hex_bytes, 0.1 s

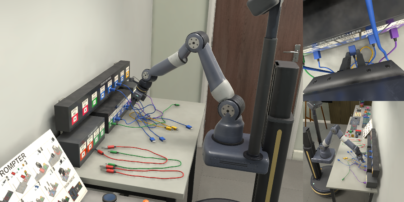R -95 691 1800, -46 88 10, 22 1 97, 19. Base. Camera 758, 1 34 94, 100 -3 0

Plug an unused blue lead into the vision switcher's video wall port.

813801838800800800FFF800800800
